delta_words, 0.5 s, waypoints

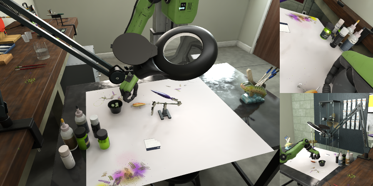R -58 542 690, 0 100 0, -64 0 -77, 0, tips 18 38 106, 19 54 108, 7 45 65, -10 42 58. Camera 582, -1 58 81, 100 3 0

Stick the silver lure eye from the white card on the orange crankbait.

R right 20 down 15 away 5 ccw 7t500504498i501496497m500500500r500499501
